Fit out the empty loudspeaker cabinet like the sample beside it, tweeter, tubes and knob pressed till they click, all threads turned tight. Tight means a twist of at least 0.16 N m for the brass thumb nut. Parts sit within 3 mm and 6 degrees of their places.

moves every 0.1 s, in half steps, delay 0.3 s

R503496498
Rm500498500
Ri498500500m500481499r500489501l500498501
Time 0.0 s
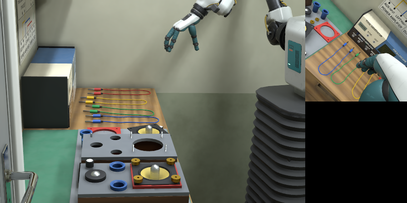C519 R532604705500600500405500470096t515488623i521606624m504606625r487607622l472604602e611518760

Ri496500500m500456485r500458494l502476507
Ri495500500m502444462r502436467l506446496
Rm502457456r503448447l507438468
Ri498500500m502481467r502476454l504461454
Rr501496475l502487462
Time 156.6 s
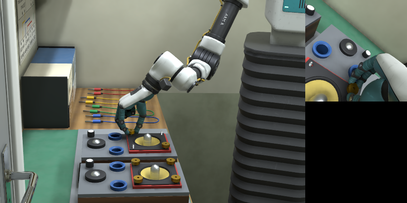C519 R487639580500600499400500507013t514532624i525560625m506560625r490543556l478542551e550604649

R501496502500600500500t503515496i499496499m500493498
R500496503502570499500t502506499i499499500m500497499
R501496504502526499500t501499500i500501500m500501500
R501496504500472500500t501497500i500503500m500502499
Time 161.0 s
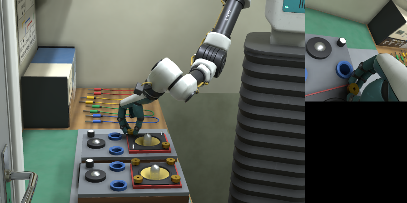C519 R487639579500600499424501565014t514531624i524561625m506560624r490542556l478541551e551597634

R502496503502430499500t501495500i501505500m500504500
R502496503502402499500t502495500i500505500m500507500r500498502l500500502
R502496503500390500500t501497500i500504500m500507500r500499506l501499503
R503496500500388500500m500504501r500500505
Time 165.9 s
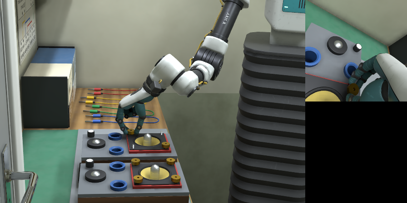C519 R487639579500600498404501528016t515530625i524561626m506560625r490542558l479541553e551601643

R504494502502512499500t501499500i500502500m500502500
R504496502502456499500t501496500i500504500m500503500
R504496502500416500500t501494500i500508500m500507500
R504496502500398500500t500496500m500507500r500500502l501499502
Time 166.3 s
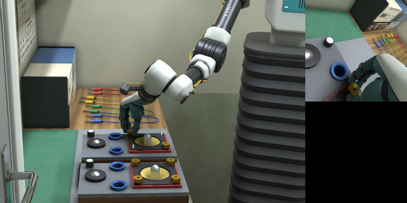C519 R487639579500600499441500581017t514529625i524561626m506561625r490541560l478541554e549590626

R502496503501390502500t500499500i500504500l501499504
R503496500501388502500m500502500l500500503
R503496500500388500500r500500502l500500503
R502496499500386500500r500500502
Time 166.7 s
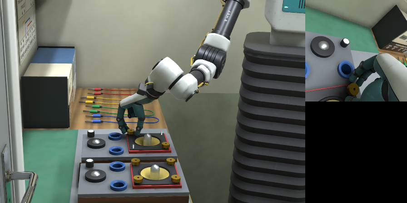C519 R487639579500600500409500542028t515524625i524568626m506567625r490541559l478540554e551599639

R502496499500388500500
R503496500499388498500r500500502l500500501
R503496500499392498500r500500502
R503496500499400498500l500500501
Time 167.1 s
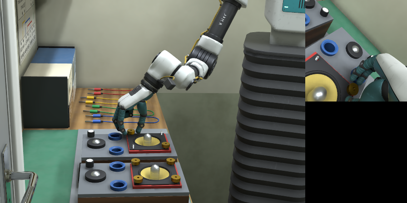C519 R487639579499600501413500452029t515525625i524569626m506569625r490541563l478540558e542604665

R502496499499408498500r500500502
R502496499500414497500r500499501l501499501
R502496499500416497500r500499501
R502496499500418497500t500503500i500497500m501499500
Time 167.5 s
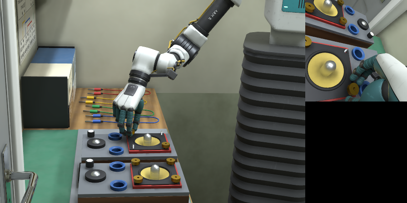C519 R487639579499600500463500407029t515525625i524569626m506569625r490541564l478540559e530596675

R500496500502416499500t500507500i500493500m501495500
R500496500500412500500m500495500
R504496499499418498500i500495500m500495500
R506494501499452498500t500503499i500498499m500499500
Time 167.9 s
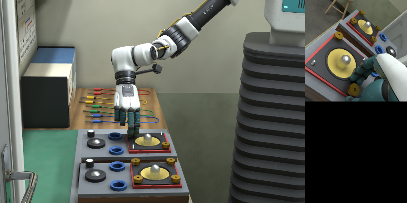C519 R487639579499600501531501405027t515526625i524567626m506569625r490540566l479539560e521587666

R506494501500494500500t500509497i499495498m500498498r500500499l500500499
R501496502501540502500t499504499i500499500m500498500r500500501l500501500
R501496502501574502500t499504499
R504496502500588500500t500504499r500500501
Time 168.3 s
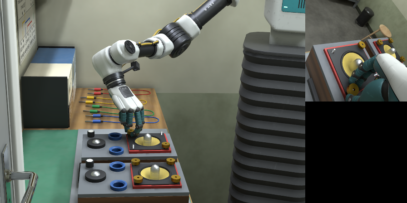C519 R487639579500600500569500428019t516529625i524562626m506563625r490540566l479539560e521584654

R503496500497588500500t501505499
R504496499497586500500t502505499i499499499l500499500
R503496498498586501500t502506499m500498499
R503496498500586500500t503506499
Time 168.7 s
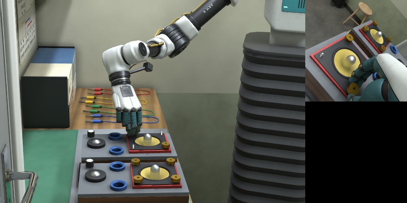C519 R487639579500600501533501405017t513530625i524562626m506562626r490540566l479540560e521588668

R502496499501592502500t503506499m500497499
R500498500501598502500t503507499i500499500
R500498500500606503500m499496499
R500498500501610502500
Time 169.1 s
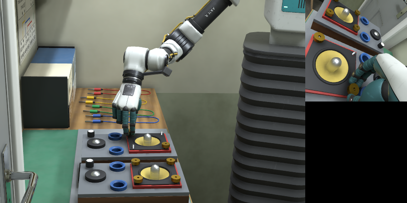C519 R488639579501600500464500407017t514531625i523562625m507563626r490540566l479539560e531597674

R500498500501614502500m499496499
R500498500501612502500t502507498i500498499m500496498
R501498502503614500500m500496498
R501498502503614500500t502508498
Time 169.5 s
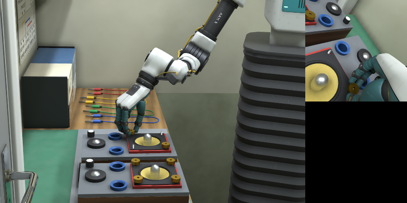C519 R487639579501600499409500459016t515531625i524562626m506563626r490540566l479539560e546605660

R501496502503612500500i499498500
R503496500503610500500
R504496502503596500500t502501498i499506500m501504499
R502496503503558500500t502500498i499507499m501506499
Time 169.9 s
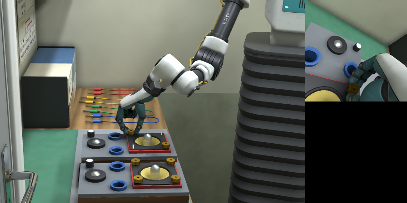C519 R487639579501600498404501529015t515531625i524561625m506561625r490540566l479539560e551601643

R502494503503512500500t502498499i500508500m501506500
R502494503503456500500t502498499i500504500
R502496503500416500500t501498500i501501501m500502501
R502496503500398500500t499497500
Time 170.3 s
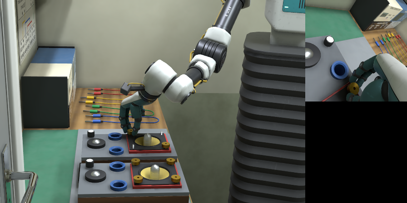C519 R487640579500600499441500581021t516530623i523566625m507565624r490540566l479539560e549590626

R501496502500388500500t498497501
R503496500500386500500t498497501
R503496500500388500500
R502496499500386500500
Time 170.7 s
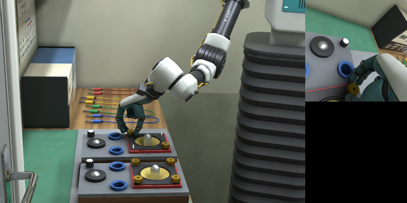C519 R487639579500600500405500532026t517527623i524569626m507568625r490540566l479539560e551602644

R502496499500386500500
R504496499497390500500
R504498499499392498500t500501500
R503498500499400498500
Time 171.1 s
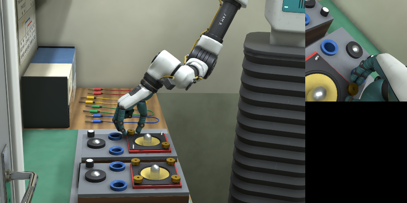C519 R487639579500600501412500452029t515525624i524569626m507568625r490540566l479539560e541603665

R502496499499408498500
R502496499499414498500
R500496497500416497500
R500496500500416497500t500501500i500497500m500499500
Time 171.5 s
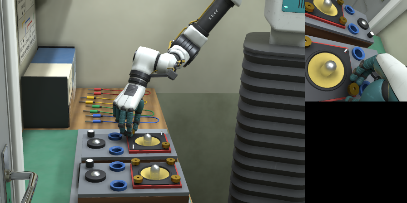C519 R488639579499600501462500407028t515525624i524569626m507568625r490540566l479539560e530597674

R500494500500416497500t500505500i500494500m500495500
R500494500500414500500i500493499
R504494499499418498500m500495500
R506494501499448498500i500499500m500499500
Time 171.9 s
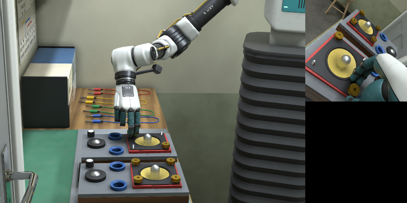C519 R487639579499600501532501405027t515526624i524567626m507568625r490540566l479539560e521587666

R506496501t500505498i499497499m499498499r500500499l500500499
Rt500513496i499494498m499496498r500500497l501500497
Rt501517495i499492498m499493497
R503496500500508500500r500500497l501501497
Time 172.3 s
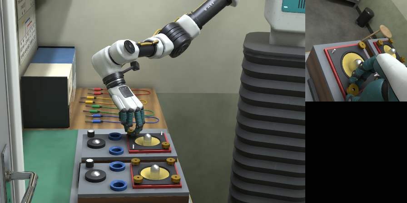C519 R488639579500600500571500429019t516529625i524562625m507563625r490540566l479539560e521584653

R502496499501540502500r500500497l501501497
R502496499501572502500i499494498
R503496500498586501500t501515495r500500497l500500498
R503496500498586501500r500500497l500500498
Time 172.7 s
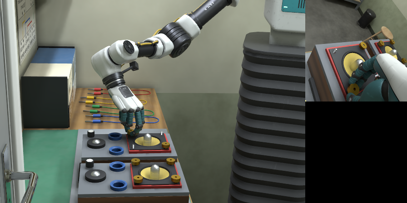C519 R487639579500600500567500426014t515531624i524559625m506561624r490540563l479539556e521585657

R502496499498584501500
R503496498498584501500i498493498r500501497l500501498
R502496499498586501500
R502496499500590500500
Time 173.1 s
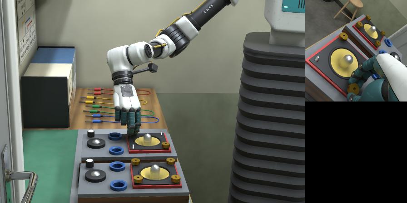C519 R487639580500600501512501401013t515532624i524560625m506561624r491540559l479540553e523590673

R502496499500598500500t503515496r499501499l500501499
R500496500500606500500
R500496500500610500500
R500496500503612500500i498492497r500501499
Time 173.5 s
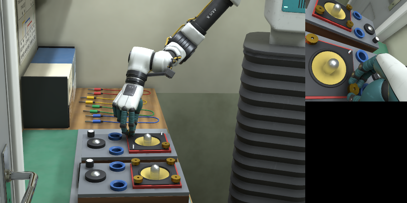C519 R487639579500600500451500413014t514532624i524560625m505561624r491541557l479541552e534600673

R501496502503614500500
R501498502503612500500
R501496502503612500500
R502496503503614500500
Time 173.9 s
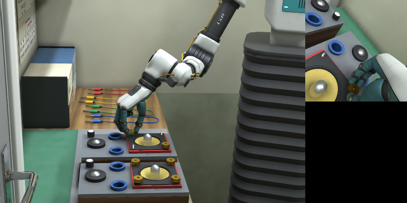C519 R487639579501600499403500476014t515532624i524560625m505561624r490542556l478542551e548605655

R502496503501610502500
R504496505501598502500t502510497i499494498m500496499
R504496505500562500500t501503499i500498499m500499499
R504496505500516500500t500499500i500501500m500501500
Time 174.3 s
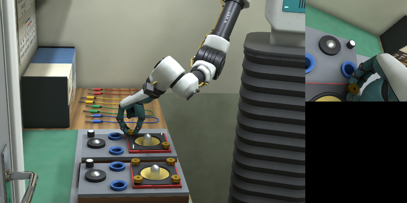C519 R487639579500600500416500555014t515532624i523560625m505561624r490542556l478542551e551595632

R502496503500460500500t500497500i500503500m500504500
R502496503500418500500t500495500i500507500m500506500r500500501
R502496503500396500500t500495500i500507500m500507500r500498503l501498503
R501496502500388500500m501503501r500498506l500498506
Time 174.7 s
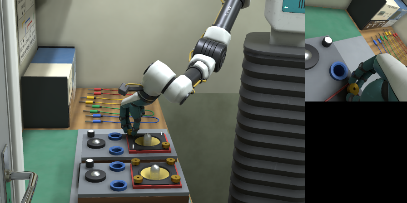C519 R487639579500600500438500578017t515530624i524561625m505562624r490542556l478542551e550592628

R502496499500386500500t500499500r500499504l500499504
R502496499500388500500r500500503l500499502
R502498499498388501500r500500502l500500502
R503498498497386500500
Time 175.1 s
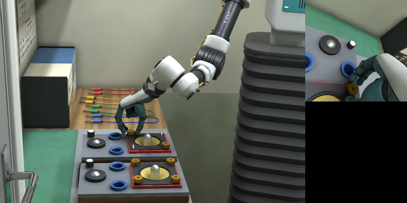C519 R487639580500600500401500514028t515525624i524568625m506569625r490540561l478539555e550604649

R504496499499388498500r500500502l500500503
R504494499499392498500r500500502
R502496499499398498500m500501500r500500502
R502496499499408498500r500500502l501500501
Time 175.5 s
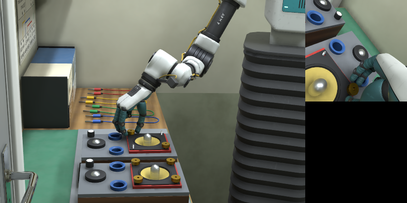C519 R487640579500600501417500444028t515525624i524568625m506568625r490540563l478539557e542604665

R502496499499412498500
R502496499499414498500
R502496499500416497500
R502494499500416497500t500505500i500496500m500495500
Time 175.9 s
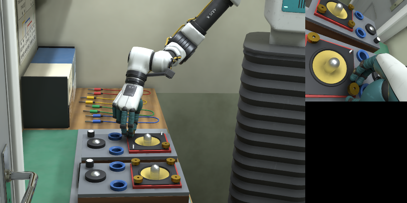C519 R487640580499600501484501401028t515525624i524568625m506569625r490540565l479539559e525592674

R502494499499412498500
R503494500499416498500i500496500m500495500
R504494499499448498500t500504500i500496500m500496500
R504496499500488500500t500502500i499500500m500499500
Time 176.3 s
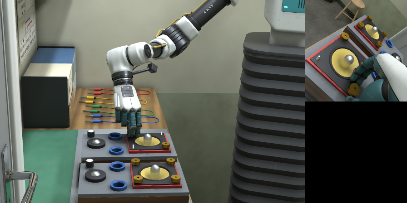C519 R487640579499600501537501407027t515526624i524568625m506568625r490540566l479539560e521588666

R501496502501536502500t500508498i499498500m500497499r500500498l500500498
R501496504501572502500t500514495i499496498m500495497r500500497l500500497
R502496503500586500500t501517495i499494498m499494497l501500497
R504496499498586501500r500500497l501500497
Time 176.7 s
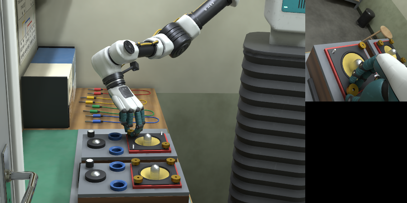C519 R487639579500600500567500425019t516528625i523563625m506562625r490540566l479539560e521585657

R506496498498588501500t503514496i499492498m499492497r500500497
R503496498498586501500l500500498
R503496498498588501500m500493498r500500497l500500498
R503496498498590501500l500500498
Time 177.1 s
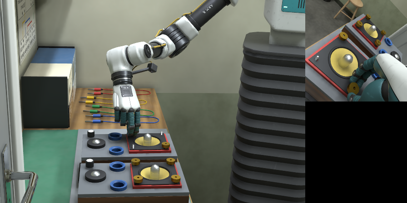C519 R487640580500600501512501401015t514532624i523563625m506561624r490540562l479539556e523590673

R502496499498596501500
R502496499501604502500t504515495r500501498l500501498
R502496499501610502500
R502496499501614502500
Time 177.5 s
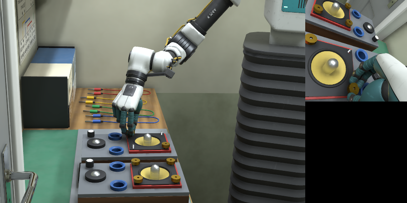C519 R487640580501600500449500414014t514532624i523562625m506561625r491540559l479539554e534600673

R502496499501612502500r499501499l500501499
R502496499501612502500
R500496500501612502500
R501496502503610500500r500501499l500501499
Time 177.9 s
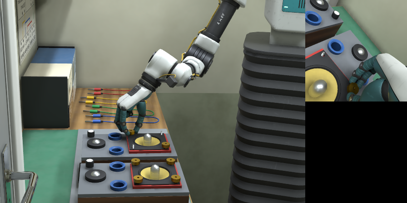C519 R487640580501600499406501466014t515532624i523562625m506560625r491541557l479540552e545605660

R501496502503612500500
R501494502503600500500t502511497i499495498m500496498
R502494503503562500500t500503499i500499499m500499499l500499500
R502494503501516502500t500499500i500501500m500501500r500499501l500499501
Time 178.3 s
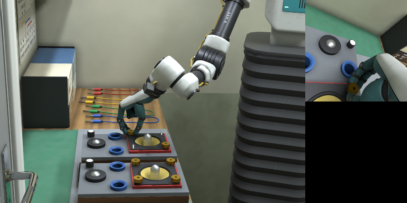C519 R487640579501600499416501554014t515532624i523562625m506560624r490542556l478542551e550595632

R501494502500462500500t500497500i500503500m500503500
R501496502500420500500t501496500i500505500m500505500
R501496502500398500500i500504500
R503496500501390502500t500498500i500502500
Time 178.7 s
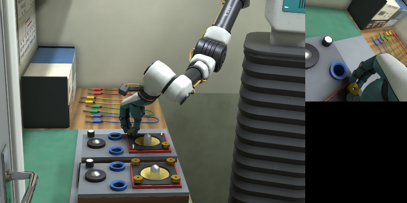C519 R487640579500600500437500578017t515530624i523563625m506561625r490542557l478541551e550592628

R503496500501386502500m500502500r500500502l501500501
R503496500500386500500t500499500m500502500r500498503l500500503
R503496500499386498500i500501501m501502501r500499505l501499503
R503496500499388498500l501497504
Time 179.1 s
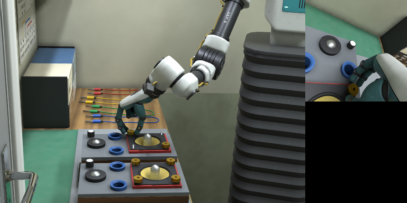C519 R487639579500600500401500515025t515527624i523567625m506565624r490541557l478541552e550604649

R503498500500388500500r500500503l501498503
R504496499499390498500m500501500r500500502l501499503
R503496498499400498500r500500502
R502496499499408498500r500500502l500500502
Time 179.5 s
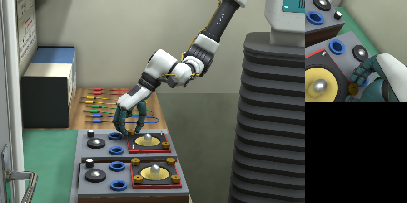C519 R487639579500600501423500436027t515526624i523568626m506568625r490540562l479539556e538602669

R502498499499412498500r500500502
R500496500499416498500r500500502
R500496500500418497500l500501501
R500496500500416497500t500504501i500494500m500495500
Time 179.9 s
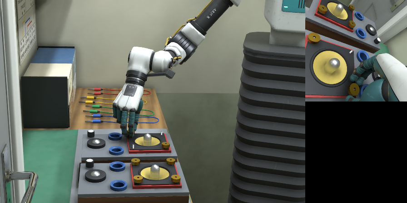C519 R488640579499600501477501403027t515526624i523568626m506569625r490540564l479538558e527594675

R502496499500414497500
R503494500500416500500t500504500i500494500m500495500
R506494501500444500500i500498500m500499500
Rt500507498i500496499m500498499r500500499l500500499
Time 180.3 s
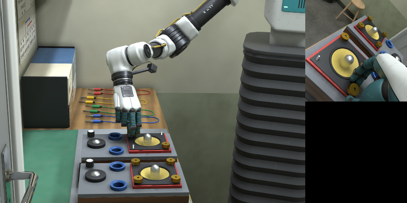C519 R487640579499600500537501407026t515526624i523567626m506568625r490540566l479539559e521588666

Rt500514496i499494498m500495498r500500497l500500497
Rt501518494i499492497m500493497l501500497
R503496500498506501500t501517495r500500497
R502496499498536501500m499493497r500500497l501501498
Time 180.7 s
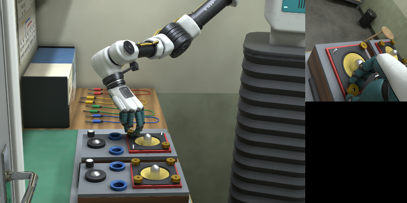C519 R488640579500600500571500429019t516529625i523561626m506563625r490540566l479539559e521584653

R502496499500570500500r500500497l501500498
R503494500500586500500r500500497l500500498
R503494500498586501500t502516495i499493498m500495498r500500497l500500498
R502496499498584501500t502514496i499494498l500500498
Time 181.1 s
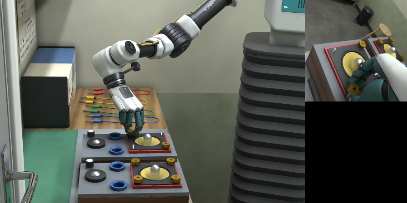C519 R487640579500600500557501418014t515531624i524560625m506561624r490540562l479540556e521587662

R502496499498584501500t502511497i499495499m501497499r500501497l500501498
R502496499500584500500t502512496i498494498m500496499l500501498
R502496499500588500500t502515495m500495498
R502496499500598500500t502516495i498492497m500494497r499501499l500501499
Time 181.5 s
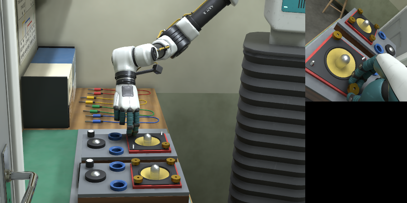C519 R487640579500600500506500400014t515532624i524560625m506561624r490540559l479540553e523590673

R502496499500606500500
R500496500501608502500t503516495r499502499
R500496500501612502500
R501496502501612502500
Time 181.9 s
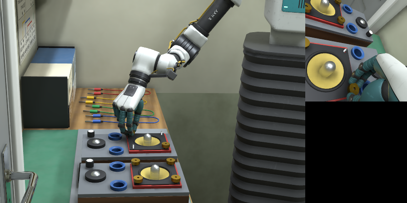C519 R487640579501600500436500423014t515532624i524560625m506561624r490541557l478541551e538602670

R501496502503612500500
R501496502502614499500
R501496502502614499500
R502496503503612500500
